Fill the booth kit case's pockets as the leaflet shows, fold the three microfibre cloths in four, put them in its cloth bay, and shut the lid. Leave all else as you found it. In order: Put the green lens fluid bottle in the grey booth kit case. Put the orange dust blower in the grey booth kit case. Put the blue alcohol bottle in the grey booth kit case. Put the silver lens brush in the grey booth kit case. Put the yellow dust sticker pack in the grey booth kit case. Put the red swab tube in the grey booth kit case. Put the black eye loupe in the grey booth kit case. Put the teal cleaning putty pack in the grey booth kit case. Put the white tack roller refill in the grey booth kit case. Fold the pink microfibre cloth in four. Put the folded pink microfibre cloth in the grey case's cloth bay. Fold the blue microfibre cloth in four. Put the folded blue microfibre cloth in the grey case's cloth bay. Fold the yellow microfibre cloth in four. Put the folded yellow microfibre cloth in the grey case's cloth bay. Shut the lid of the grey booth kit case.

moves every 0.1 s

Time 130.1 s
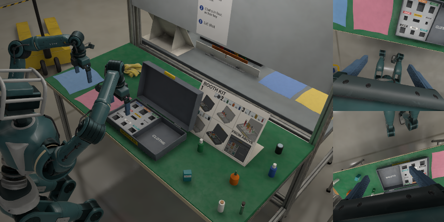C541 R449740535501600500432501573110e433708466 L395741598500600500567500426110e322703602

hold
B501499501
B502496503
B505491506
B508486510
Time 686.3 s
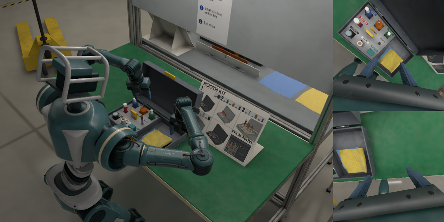C541 R521779524500600501580501440097e535734450 L474758578519597517597485479061e402715612

R510498463499495500500 L511478522499482493500
R509498469500495500500 L511479522499482493504
R507499478 L512481523499482493500
R505499486500498499500 L514484523499482493500
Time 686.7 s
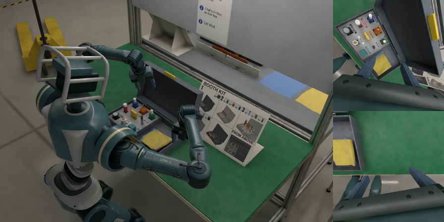C541 R525778510500600501584501446110e531734436 L478749588524595521597475506069e400712611

L518489524499483493500
R501500498 L521493525499484494500
L523497526498485494500
L525499526498485493500
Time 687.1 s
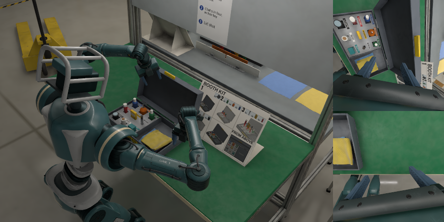C541 R525778509500600500585500447110e531733434 L487745598526593524590467529069e403711610

L526500526498485493500
L526500526498485494500
L526500526498485494500
L525499526498486493500
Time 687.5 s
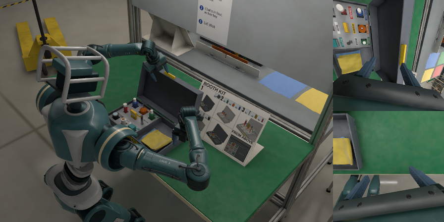C541 R525778509500600500585500447110e531733434 L497745609529592527578461549069e409713608

L523499523498487494500
L520499520499489495500
L515500514499492496500
L509500509500495497500
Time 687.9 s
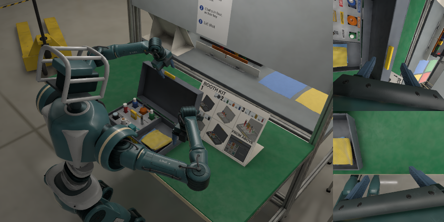C541 R525778509500600500585500447110e531733434 L505745617530590530567457561069e415713604

hold
L501500501
L500500500500500500500
hold
L500501500
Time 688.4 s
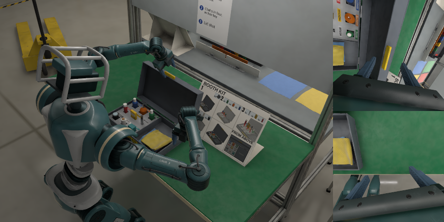C541 R525778509500600500585500447110e531733434 L507745619531590531564456563069e416713604

L503509503
L506517506
L508522508
L509522508
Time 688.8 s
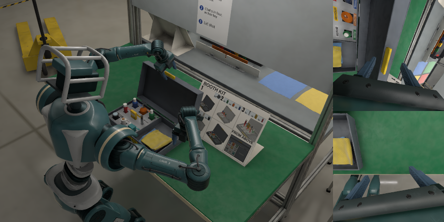C541 R525778509500600500585500447110e531733434 L509751621531590531564456563069e418716604

L508522507
L508521507500500500497
L508521508
L507520507
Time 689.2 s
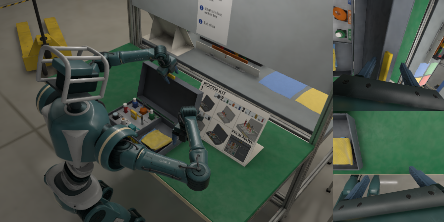C541 R525778509500600500585500447110e531733434 L512760624531590530565457563066e421721602

L504513505
hold
hold
hold
hold
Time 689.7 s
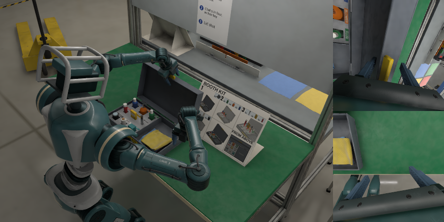C541 R525778509500600500585500447110e531733434 L513763625531590530564457563066e421723602

L500499499500500500497
L499499498
L497498497
L495497496500500499500
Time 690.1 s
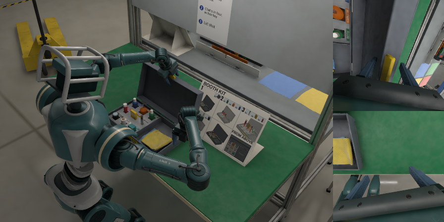C541 R525778509500600500585500447110e531733434 L512763624531590530564456563063e421722603

L493496494501500499500
L491496492
L490495490
L488495489
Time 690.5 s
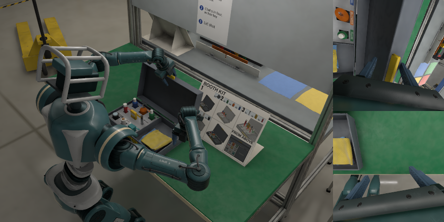C541 R525778509500600500585500447110e531733434 L509761621532589532564455562063e417721605

L487495487500500499500
L486496486501500499500
L485497485
L484498485500500500500
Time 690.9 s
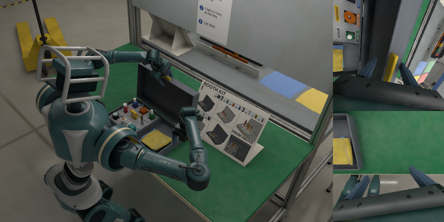C541 R525778509500600500585500447110e531733434 L503758616534588533563453561064e411720608

L484500485
L485501485
L485503485500500501500
L485503485500500500497
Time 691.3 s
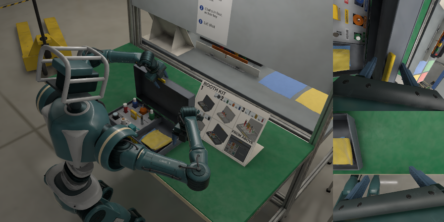C541 R525778509500600500585500447110e531733434 L497757610535587534563451561064e406719611

L484503485500500500500
L484503485
L485504485500500500500
L486504486
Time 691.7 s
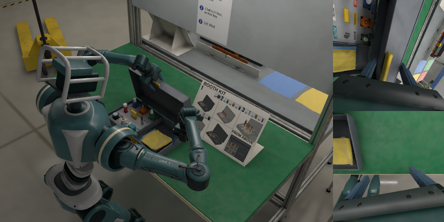C541 R525778509500600500585500447110e531733434 L491757603536586535562450560061e402718612

L485504486500500500500
L485504486e492496502
L486504487500500500500
L487505487500500499500
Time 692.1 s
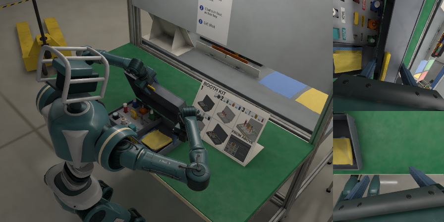C541 R525778509500600500585500447110e531734434 L485758598536586535562449560061e398718613

L487505487501500499500
L487505487
L488505488
L490505490500500500500
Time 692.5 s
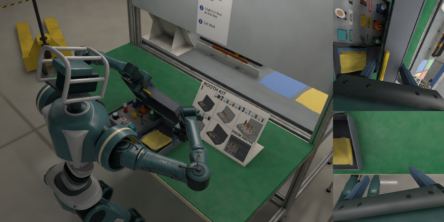C541 R525778509500600500585500447110e531734435 L480760592537585536561448560061e396718614

hold
hold
L500501500
hold
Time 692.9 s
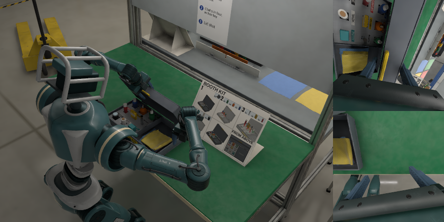C541 R525778509500600500585500447110e531734434 L479761592537585536561448560061e396718614

L499500499500500500503
L498501498
L495502495501500499500
L492505492
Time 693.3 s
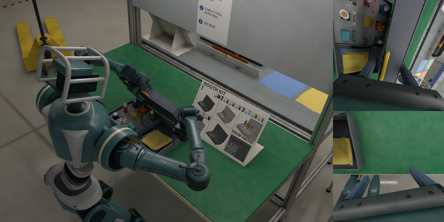C541 R525778509500600500585500447110e531734434 L477762590538585537561447559064e396718614

L489507489
L489508489501500499500
L489509490501500499504
L490511490
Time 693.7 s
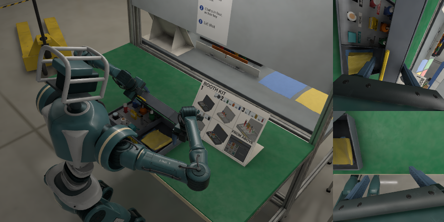C541 R525778509500600500585500447110e531734435 L473765586539584538560446558068e395720615

L491512491
L491514491501500499500
L491514492501500499506
L491514492
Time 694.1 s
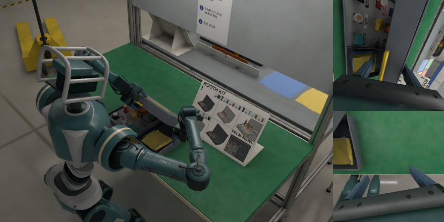C541 R525778509500600500585500447110e531734434 L469771582540583539560444558074e395722615

L492515492500500499503
L492516492501500499500
L492515492501500499503
L492514492
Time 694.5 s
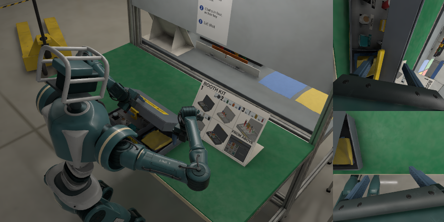C541 R525778509500600500585500447110e531734434 L466777579541582540559443557080e395726615

L492515492501500500503
L493515493501500499500
L493516493501500499503
L494515494
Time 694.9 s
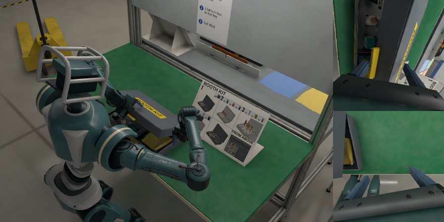C541 R525778509500600500585500447110e531734434 L462784576542581541558441557086e397730615

L494515494501500499503
L495514496
L496513496
L496513497
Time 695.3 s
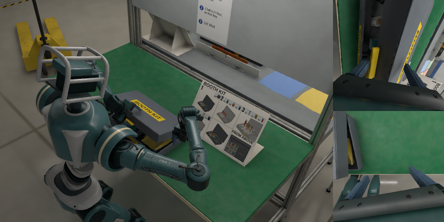C541 R525778509500600500585500447110e531734434 L461789574543580542557440556089e398734615

L497512497501500499504e503506499
L497511497e504505498
L498509498e502505499
L499505499e501503499
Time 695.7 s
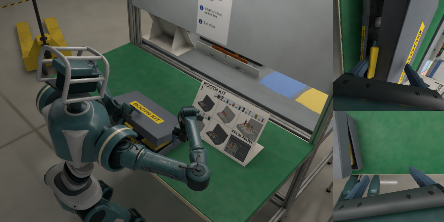C541 R525779509500600500585500447110e531734435 L459794573543580542557439556093e399736614

hold
hold
hold
L500502500
L500505500500500500504
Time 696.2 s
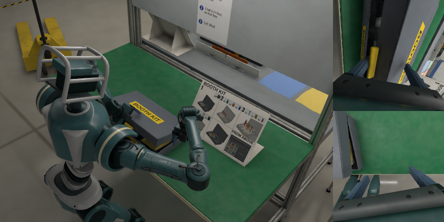C541 R525778509500600500585500447110e531733434 L459794573543580542557439556093e399736614

L499508499
L499509499501500499506
L499508499
L499508500
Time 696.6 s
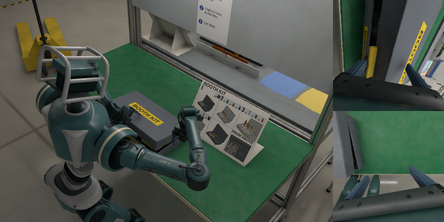C541 R525778509500600500585500447110e531733434 L459797572544579543556438555100e400739614

L500508500
L500508500500500500506
L500507500501500499500
L500507500
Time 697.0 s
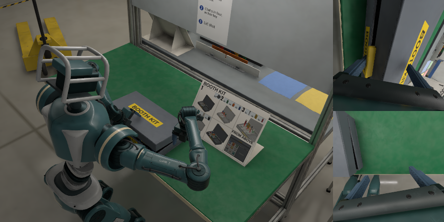C541 R525778509500600500585500447110e531733434 L459801572544578543556438555106e400741614

L500507501
L501506501500500500503
L501505501
L501504501
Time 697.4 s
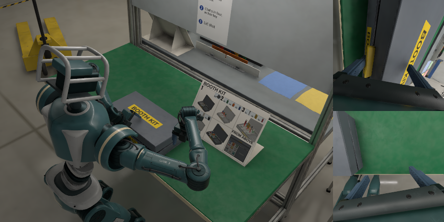C541 R525778509500600500585500447110e531733434 L459803572545578544556438555110e400743613

L501504501
L501503501
L500502500
L500501500
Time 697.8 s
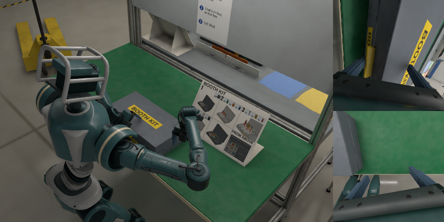C541 R525778509500600500585500447110e531733434 L459805572545578544556438555110e400744613

L499501499
L499501499
L499501499
hold
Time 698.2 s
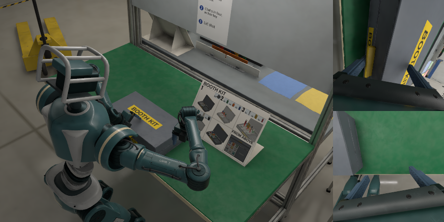C541 R525778509500600500585500447110e531733434 L459805572545578544556437554109e400744613

hold
hold
L497498497499500501500
L493497493498500502500
L492497492497500503500
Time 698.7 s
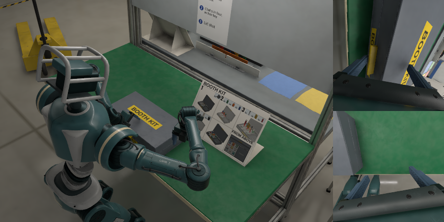C541 R525778509500600500585500447110e531733434 L457804571544579543557439555109e400744613

L492497492496500504500
L495492495495500505500
L497487497495500505500
L499485499495500505500
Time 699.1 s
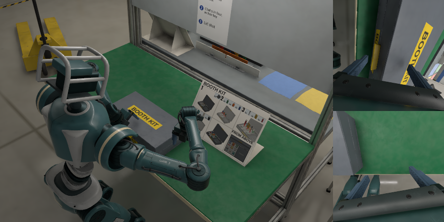C541 R525778509500600500585500447110e531733434 L455801568538585537561447559109e399742614

L499484499495500505500
L500483500494499506500
L501481501493500508500
L501480501492500508500e495482502
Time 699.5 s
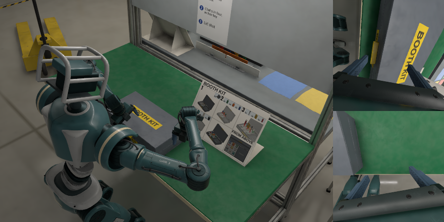C541 R525778509500600500585500447110e531733434 L455794568530590530565457563109e397736615

L501479501492500508500
L501479501492500508500
L499479503493500508500
L488480509493503508500
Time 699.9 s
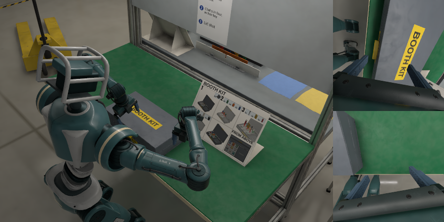C541 R525778509500600500585500447110e531734434 L454784569518597518569474567109e395730616

L475480515494505507500
L467481519494507507500
L466482520494507507500
L467482520494507507500
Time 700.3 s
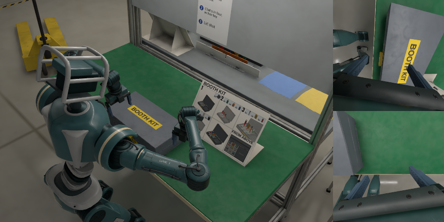C541 R525778509500600500585500447110e531734434 L441776577510599508578487562109e378727618

R500500500 L466481519495507508500
L466481519495507508500
L469482519495506507500
L480489512
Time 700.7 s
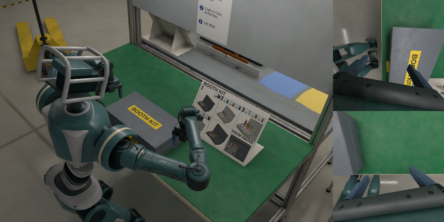C541 R525778509500600500585500447110e531734434 L428768585501600500584499555109e361725617

L493496505499501502500
L500500500
hold
hold
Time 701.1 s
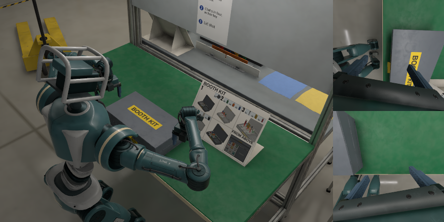C541 R525778509500600500585500447110e531734434 L427768585500600500584500554109e360725617

hold
hold
hold
hold
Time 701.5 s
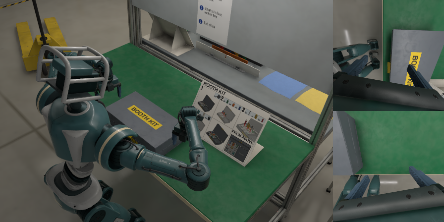C541 R525778509500600500585500447110e531734435 L427768585500600500584500554109e360725617

hold
hold
hold
hold
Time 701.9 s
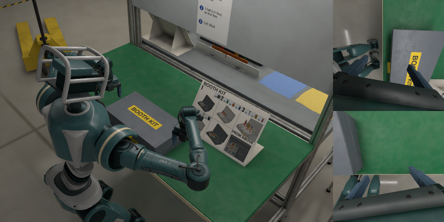C541 R525778509500600500585500447110e531734435 L427768585500600500584500554109e360725617

done
